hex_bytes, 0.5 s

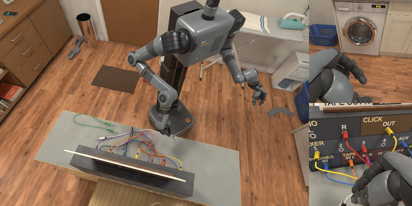R 125 909 355, 45 85 -27, -68 14 -72, 0, tips 18 39 125, 24 52 125, 6 45 63, -14 43 56. L 727 909 580, -1 83 -56, -97 -14 -19, 12, tips 17 -27 123, 25 -66 125, 6 -44 75, -13 -40 67. Base. Camera 1076, 4 85 52, 100 -5 0

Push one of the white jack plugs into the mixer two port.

7D87CC8078147FB7DEFFF800800800800800800800800800800800800800800800800800800E04800800800800800800800800800800800800800800800
